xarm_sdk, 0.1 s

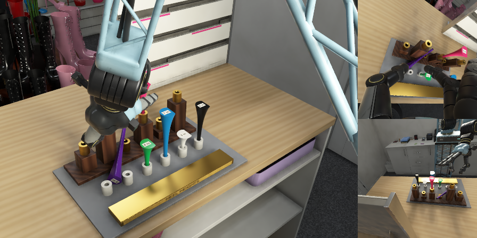R 735 108 213, 61 -14 -78, 28 -88 38, 38, tips 0 -34 176, 30 122 159, 0 27 178, -30 124 158. Camera 34 353 736, 70 -44 -57, -51 -86 3
arm.set_servo_cartesian([734.5, 108.0, 213.3, 154.0, -30.1, 31.5])
arm.set_gripper_position(212)
arm.move_thumb(0.0, -34.0, 175.9)
arm.move_index(30.3, 122.3, 159.1)
arm.move_middle(0.0, 27.2, 177.7)
arm.move_ring(-30.3, 123.5, 158.1)

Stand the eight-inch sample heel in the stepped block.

arm.set_servo_cartesian([734.1, 117.9, 190.0, 150.5, -31.7, 25.8])
arm.set_gripper_position(206)
arm.move_thumb(0.0, -31.3, 175.5)
arm.move_index(30.3, 125.6, 156.4)
arm.move_middle(0.0, 28.8, 177.8)
arm.move_ring(-30.3, 125.2, 156.4)
